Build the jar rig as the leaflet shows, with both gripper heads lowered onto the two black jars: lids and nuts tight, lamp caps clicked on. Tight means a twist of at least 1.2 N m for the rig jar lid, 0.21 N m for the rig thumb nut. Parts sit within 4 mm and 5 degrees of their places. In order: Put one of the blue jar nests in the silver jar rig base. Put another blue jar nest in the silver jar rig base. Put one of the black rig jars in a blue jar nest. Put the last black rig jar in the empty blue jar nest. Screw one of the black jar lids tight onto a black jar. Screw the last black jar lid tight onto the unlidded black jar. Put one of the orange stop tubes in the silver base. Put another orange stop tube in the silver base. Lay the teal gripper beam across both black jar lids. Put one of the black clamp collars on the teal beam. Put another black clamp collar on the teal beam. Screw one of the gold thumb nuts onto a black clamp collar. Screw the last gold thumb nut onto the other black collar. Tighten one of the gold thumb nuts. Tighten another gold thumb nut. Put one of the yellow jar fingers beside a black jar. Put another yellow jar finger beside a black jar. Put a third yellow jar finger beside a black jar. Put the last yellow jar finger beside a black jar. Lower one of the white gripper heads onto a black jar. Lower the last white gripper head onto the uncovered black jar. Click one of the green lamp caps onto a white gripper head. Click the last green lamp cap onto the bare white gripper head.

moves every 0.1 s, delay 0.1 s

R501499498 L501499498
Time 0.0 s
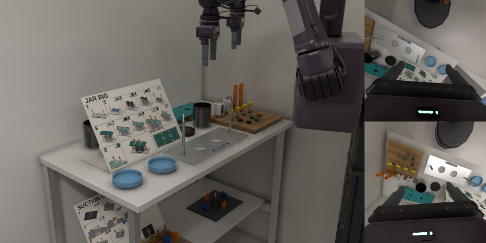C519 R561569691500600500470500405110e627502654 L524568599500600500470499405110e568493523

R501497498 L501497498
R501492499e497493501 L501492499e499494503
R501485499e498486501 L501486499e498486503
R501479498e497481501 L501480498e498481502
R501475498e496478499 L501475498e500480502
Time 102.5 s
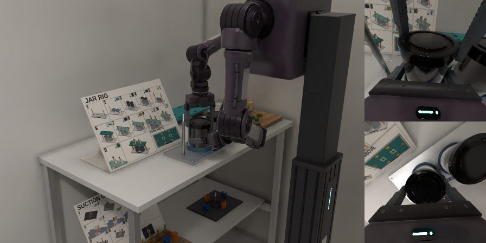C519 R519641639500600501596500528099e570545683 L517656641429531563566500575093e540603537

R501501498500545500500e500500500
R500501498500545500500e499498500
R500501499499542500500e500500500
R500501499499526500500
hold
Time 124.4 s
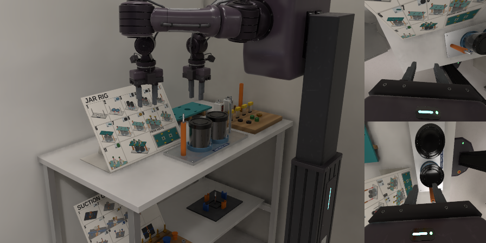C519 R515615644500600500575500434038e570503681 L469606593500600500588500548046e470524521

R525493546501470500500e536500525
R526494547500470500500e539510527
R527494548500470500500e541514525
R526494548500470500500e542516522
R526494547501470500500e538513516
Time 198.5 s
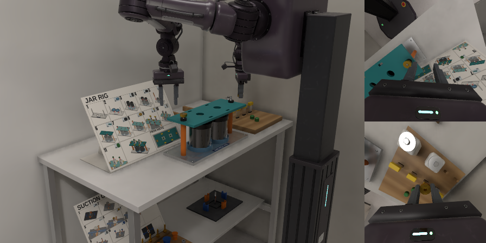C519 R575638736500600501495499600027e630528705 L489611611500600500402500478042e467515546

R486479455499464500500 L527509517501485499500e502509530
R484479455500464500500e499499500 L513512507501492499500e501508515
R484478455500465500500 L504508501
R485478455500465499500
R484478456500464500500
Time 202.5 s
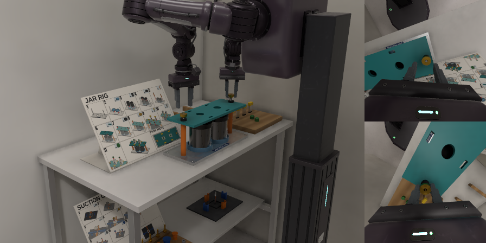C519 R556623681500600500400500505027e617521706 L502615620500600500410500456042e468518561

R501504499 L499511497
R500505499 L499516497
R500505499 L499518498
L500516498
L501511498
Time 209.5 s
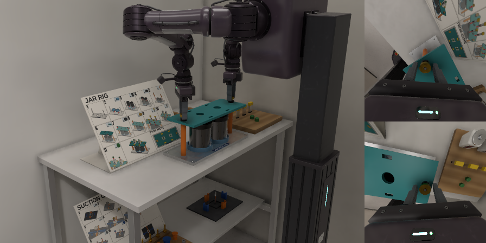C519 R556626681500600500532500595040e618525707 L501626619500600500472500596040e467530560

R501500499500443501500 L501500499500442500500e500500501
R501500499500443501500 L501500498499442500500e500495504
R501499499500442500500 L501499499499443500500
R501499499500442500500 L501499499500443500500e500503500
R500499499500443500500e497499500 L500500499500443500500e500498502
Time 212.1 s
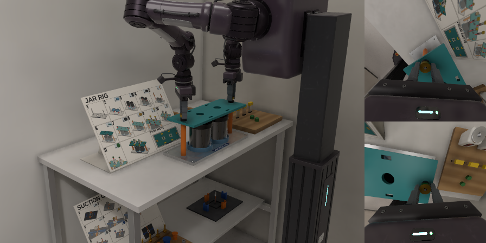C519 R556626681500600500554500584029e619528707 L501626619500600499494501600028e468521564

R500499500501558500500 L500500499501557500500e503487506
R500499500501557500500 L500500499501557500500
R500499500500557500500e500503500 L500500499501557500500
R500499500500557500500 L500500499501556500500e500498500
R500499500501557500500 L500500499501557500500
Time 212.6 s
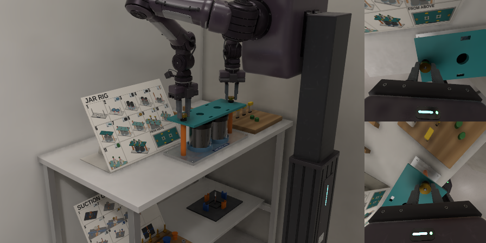C519 R556626681500600499599500490029e620531707 L501626619500600499586501551028e470514567

R500499500501557500500 L500500499501557500500e499502498
R500499500500558500500 L500500499501557500500
R501499500500558500500e499503500 L500500499501557500500e498503497
R501499500500557500500 L500500499500557500500
R501499500500557500500e497499500 L500500499500556500500e500501501
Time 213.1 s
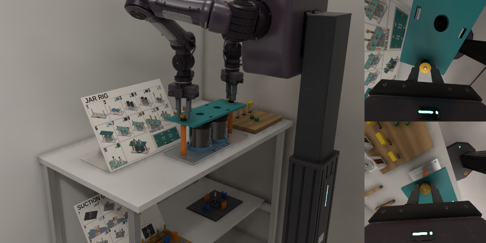C519 R556626681500600500536500407029e621533706 L501626619500600500585500447028e470515566

R501499500500557500500e496496501 L500500499501556500500e500502500
R501500499500557499500 L501500499501557500500
R501500499500557500500 L501500499501557500500
R501500499500554500515e500503500 L501500499501553501514
R501499499500536500511 L501500499501535501512
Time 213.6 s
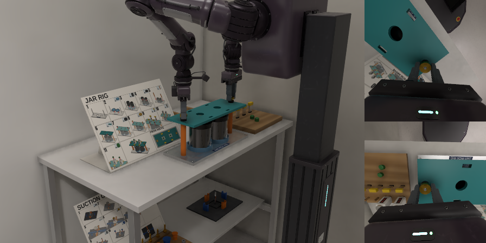C519 R556626681500600500434500425029e621534706 L501626619500600500493500400028e471512568

R501499499500515500500 L501500499500516500500
R501499499500504500500
hold
R500500498500500500500 L500499499
hold
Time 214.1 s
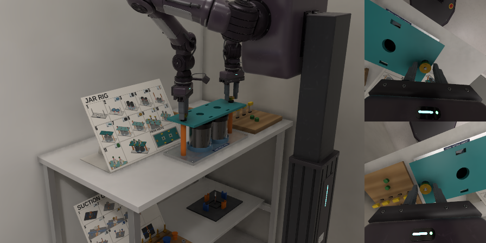C519 R556626682500600500418500442040e621534706 L501626619500600500470500405040e472510569

hold
hold
R501499499500476500500 L501499499500476500500
R501499499500451500500 L501499499500452500500
R500499499500443500500e496493501 L500500498500444500500
R500499499500443500500 L499500498500443500500
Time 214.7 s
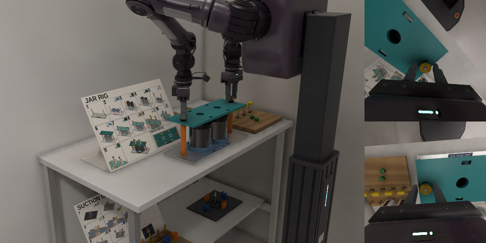C519 R556626681500600500444500417040e621534706 L502626620500600500506500400040e471513568

R500499499500443500500 L500500499500443500500
R500499498500443500500 L501500499500443500500e497512495
R501499499500443500500e497494501 L500499499500443500500
R501499499500443500500 L500499499500443500500
R500500499500442500500 L501500499500443500500
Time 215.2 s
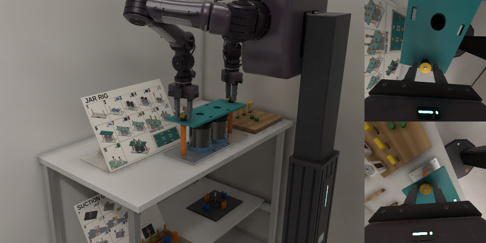C519 R556626681500600500548499412040e620531707 L501626619500600500591500459040e469520564

R500500499500443501500e496494500 L501500498500443500500
R500499499500443501500 L500499499500443500500e499510497
R501499498501443500500 L501499499500444500500
R501499498501443500500 L501500499500443500500
R501499499500443500500 L500500499500443500500e499509497
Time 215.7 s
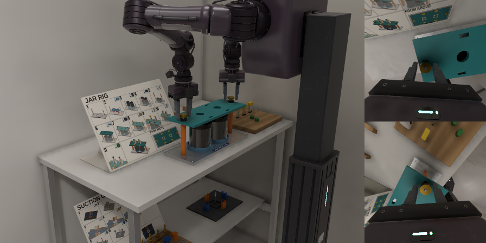C519 R556626681500600500600500504040e618528707 L501626619500600500578500562040e468526561

R500499499500442500500 L500499499500443500500
R501500499500443500500 L500499499500443500500
R500499499500443500500e496493500 L501500498500443499500e501504501
R500499499500443500500 L501500499500443499500e501498503
R501499499500443500500 L501500499499443500500
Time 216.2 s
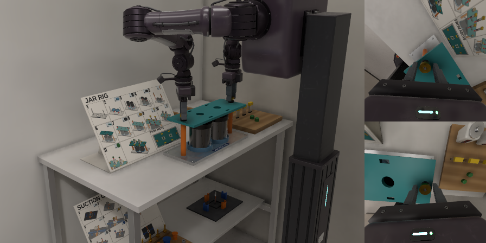C519 R556626681500600500542500591040e617525707 L501626619500600500480500598040e467531559

R501499499500443500500 L500499499500443500500e500499501
R501499499500443500500 L500500499500444500500e500497502
R500499499500443500500 L500499499500443500500
R500499499500443500500e499501500 L501499499500443499500e500501499
R500499499500443500500 L501500498500443499500e500497501
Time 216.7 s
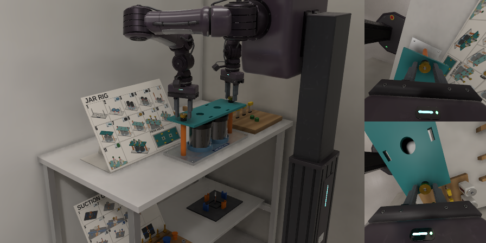C519 R556626681500600500438500579040e616521706 L501626620500600500404500527040e467531559

R501500499500442500500 L501499499500443500500
R500500499500446500472 L501499499500447500472e500506499
R501500499500465500500 L500500498499465500500
R500498499500485500500 L500499499500485500500
R501499499 L501499500500495500500
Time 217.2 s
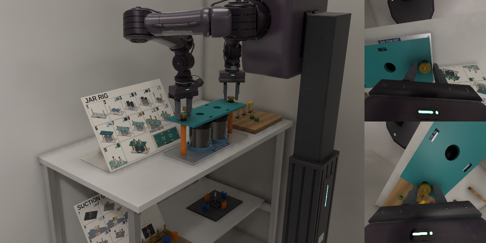C519 R556626681500600500400500495040e615520706 L501626619500600500422500438040e467532559

R501500499500499500500
L500500499
hold
hold
hold
R500500499500524500500 L500500499501525500500
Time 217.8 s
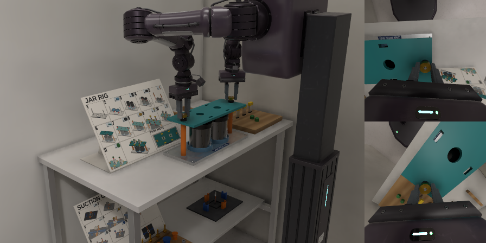C519 R556626681500600500400500491029e615520706 L501626619500600500425500434027e467532559

R500500499500549500500 L500500499501549500500e500491502
R500500499500557500500 L500500499500556500500
R500500499500558500500 L500500499500557500500
R500500499500557500500 L500500499501557500500e501490504
R500500499500557500500e500506500 L500500499501557500500
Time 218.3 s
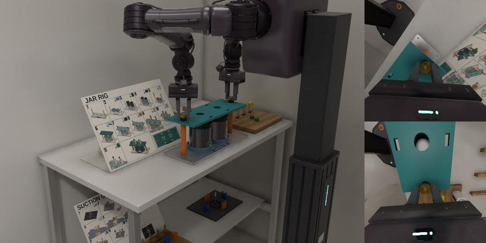C519 R556626681500600500432500573029e617523707 L501626619500600500402500519027e467529560

R500500499500557500500 L500500499500557500500
R500500499500557500500 L500500499500557500500
R500500499500557500500e500506501 L500500499501557500500e502490505
R500500499500557500500 L500500499501557500500
R500500500500557500500 L500500499501557500500
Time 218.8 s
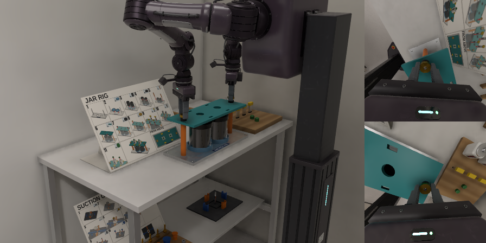C519 R556626681500600500534500594029e618526707 L501626619500600499472501596027e468523563

R500500500500558500500e499505500 L500500499501557500500e503488506
R500500500500558500500 L500500499501557500500
R500500500500557500500 L500500499501557500500
R500500500500557500500 L500500499501557500500
R500500500500557500500e499504500 L500500499501557500500e500496501
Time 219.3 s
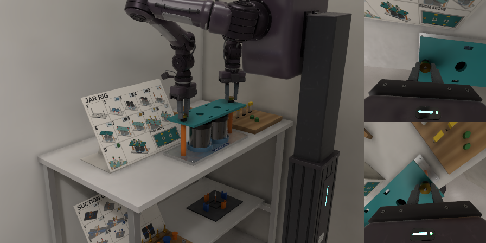C519 R556626681500600500597500523029e619530707 L501626619500600499565501576027e470516566

R500500500500557500500 L500500499502557500500
R500500500500557499500 L500500499502557500500e499500497
R501500500500558499500 L500500499501557500500
R501500500500558500500e499504500 L500500499500557500500e498503498
R501500500500557500500 L500500499500557500500
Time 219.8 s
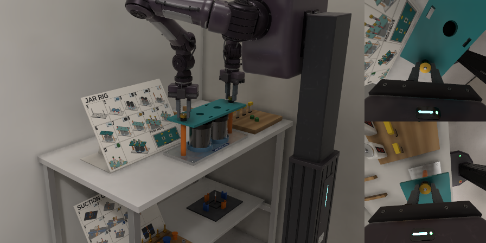C519 R556626681500600500556500417029e620533706 L501626619500600500594500467027e470514567

R501500500500557499500 L500500499501557500500e500501500
R501500499500557499500e497500500 L500500499501557500500e500502499
R501500499500557500500e496496500 L500500499501557500500
R501500499500557500500 L501500499501557500500
R501500499500554500515 L501500499501553500515
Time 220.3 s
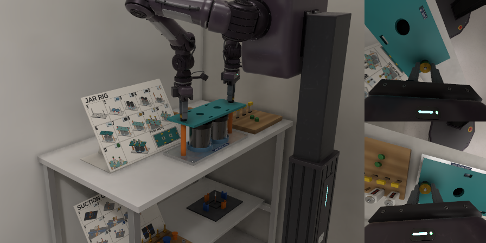C519 R556627681500600500452500412029e620533706 L501626619500600500514500401027e470514567

R501500499500535500511 L501500499501535500513
R501500499500515500500 L501500499501516500500
R501500499500505500500
L500499499
hold
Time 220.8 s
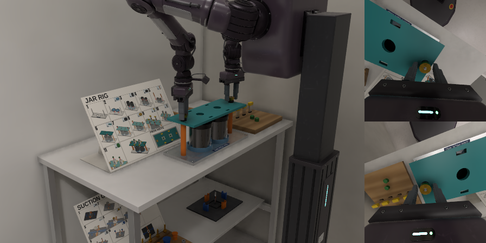C519 R556627681500600500419500442040e621535706 L501626619500600500470500405040e472511569

hold
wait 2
R500499499500476500500e496494501 L500500499500476500500
R500499499500451500500 L500500499499452500500
R500499498500443500500 L500500499499444500500
R500499498500443500500 L500499499500443500500
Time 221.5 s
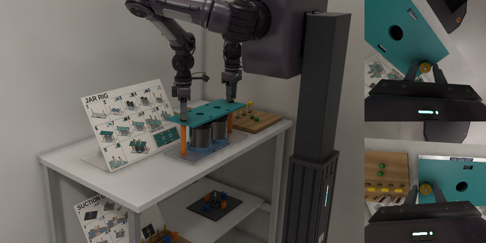C519 R556627682500600500445500417040e621533706 L501626619500600500505500400040e471513567

R500499499500443500500e495494501 L501499499500443500500e497511496
R501499499500443500500 L501500499500443500500
R501499499501443500500 L500500499500443500500
R501500499500443500500e494494500 L501500498500443500500
R500499499500442500500 L501499498500443500500
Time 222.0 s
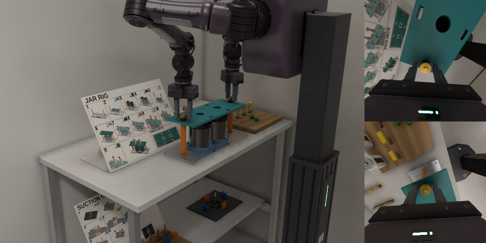C519 R556627681500600500558500419040e619531707 L501626619500600500595500469040e468520564

R500499499500442501500 L500500499499443500500
R501500498500443500500 L500500499499443500500e499510498
R501499499500443500500e495494500 L501499499500443500500
R500499499500443500500 L501499499500443500500
R500499499500443501500 L500500499500443500500
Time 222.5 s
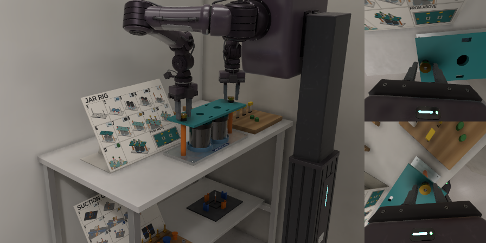C519 R556627682500600500599500515040e618527707 L501626619500600500571500571040e468526561

R501500499500443500500e496493500 L500500499500443500500e500510498
R500499499500443500500 L501499499500443500500
R500499499500443501500 L501499499500443500500e500503500
R501499499500443501500e497493500 L500500499499443500500e499497504
R501499499500443500500 L500500499499443500500
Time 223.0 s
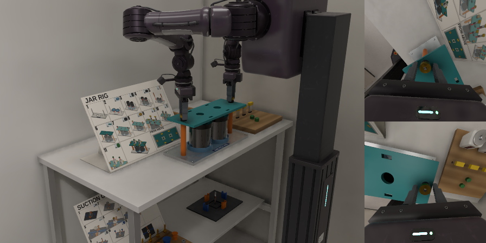C519 R556627681500600500531500595040e617524707 L501626619500600500469500595040e467531559

R501499499501443500500 L501499499500443500500e500499501
R500500499500442500500e497499500 L501500498500443500500e500495502
R500499499500443500500 L501499499500443500500
R501499499500443500500 L501499499500443499500e500503499
R500499499500442500500 L500499499500443499500e500499500
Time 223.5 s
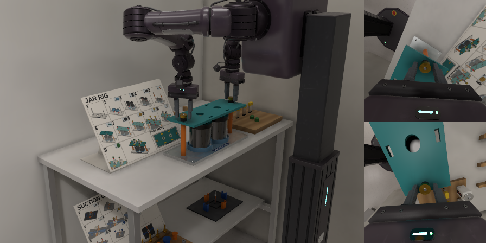C519 R556627681500600500438500579040e616522706 L501626619500600500404500527040e467531560

R501500498500443500500 L500500499500443500500
R500499499500447500472 L500500499500446500472e500506499
R501499499500465500500 L500500498500465500500
R501499499500485500500 L500499499500485500500
R501500499500495500500 L501499499500495500500
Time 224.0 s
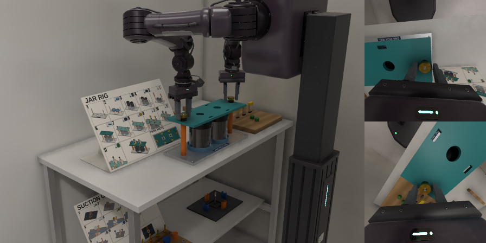C519 R556627681500600500400500493040e614518706 L501626619500600500424500436040e467532559

hold
hold
hold
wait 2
R500499499500525500500 L500500499500525500500
R500499499500549500500 L500500499500549500500
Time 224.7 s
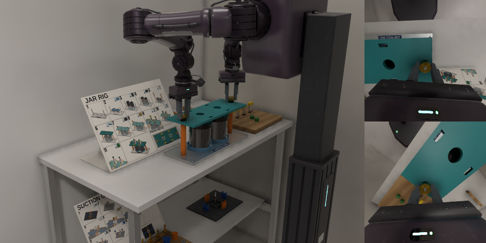C519 R556627681500600500400500495027e614518706 L501626619500600500422500438028e467533559

R500499499500556500500 L500500499500556500500e500489505
R500499499500557500500 L500500499501557501500
R500499499500557500500e502505501 L500500498501557501500
R500499499500557500500 L500500498500557500500
R500499499500558500500 L500500498500557501500
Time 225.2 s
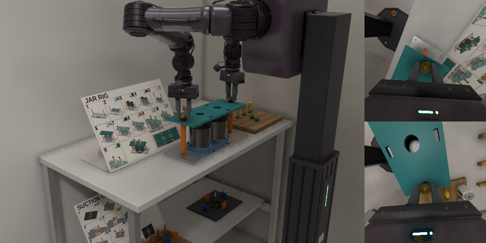C519 R556627681500600500449500586027e616523707 L501626619500600500408500540028e467528560

R500499499500558500500 L500500499500557501500e501488506
R500499499500557500500 L500500499500557500500
R500499499500557500500e498505500 L501500499500557500500
R500499499500557500500 L501500499500557500500
R500499500500557500500 L501500499500557500500e503488508
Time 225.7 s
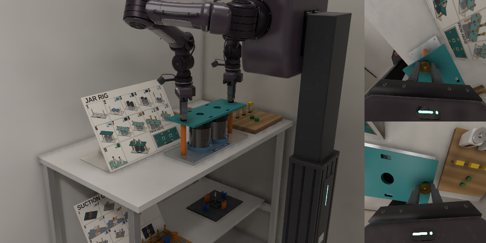C519 R556627681500600500544500590027e618526707 L501626619500600500482500598027e468522563

R500499500500557500500 L501500499501557500500
R500499500500558500500e499504500 L501500499501558500500
R500499500500558500500 L501500499501557500500
R500499500500557500500 L501500499501557500500e501497502
R500499500500557500500 L501500499501557500500
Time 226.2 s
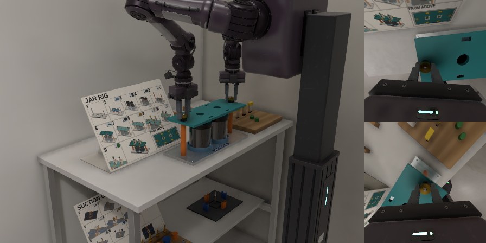C519 R556627681500600500600500491027e619530707 L501627619500600499585501552027e470515567

R500499500500557500500 L500500499501557500500e499503498
R500499500500557500500e499503500 L500500499501557500500
R501499500500557500500 L500500499501557500500e499502498
R501499500500558500500 L500500499501557500500
R501499500500558500500 L500500499501557500500e499502498
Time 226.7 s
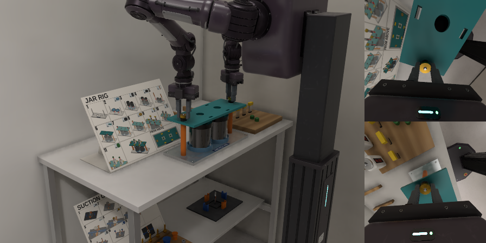C519 R556627681500600500538500407027e620532706 L501627619500600499585500448027e470515567

R501499500500557500500 L500500499501557500500e499502498
R501499499500557500500 L500500499501557500500
R501499499500557500500e500502500 L500500499501557500500
R501499499500553500515 L500500499501553500515
R501499499500535500513 L500500499501535500513
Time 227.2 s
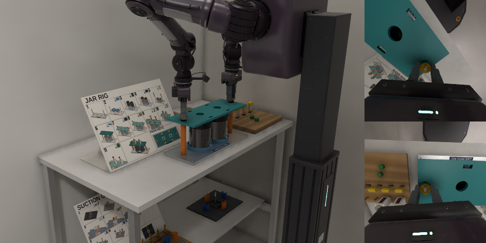C519 R556627681500600500435500424027e621535706 L501627619500600499493500400027e471513568

R501499499500516500500 L500500499501515500500
L500500499501505500500
hold
hold
hold
